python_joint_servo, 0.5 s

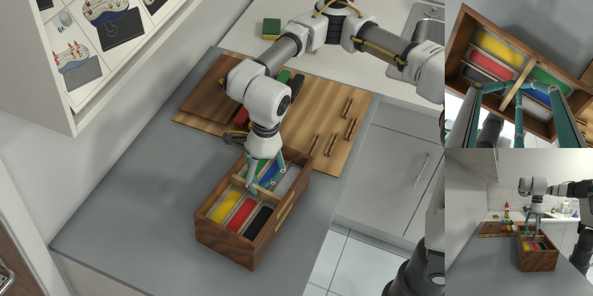R joints 86 38 -85 109 -94 92 -6, 439 -66 103, 2 3 -100, -24 -97 -3, 7, tips 0 -16 199, 4 4 198, -6 4 198. Torso joints 420. Base. Camera 301 682 1087, 20 -64 -74, -96 -29 0
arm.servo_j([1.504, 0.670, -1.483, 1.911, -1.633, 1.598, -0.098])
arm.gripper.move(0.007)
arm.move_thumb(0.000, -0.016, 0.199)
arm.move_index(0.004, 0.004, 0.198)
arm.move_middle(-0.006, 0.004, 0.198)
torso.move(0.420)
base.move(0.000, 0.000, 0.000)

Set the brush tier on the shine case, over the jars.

arm.servo_j([1.502, 0.670, -1.485, 1.909, -1.635, 1.596, -0.098])
arm.gripper.move(0.017)
arm.move_thumb(0.000, -0.021, 0.199)
arm.move_index(0.012, 0.008, 0.199)
arm.move_middle(-0.013, 0.008, 0.198)
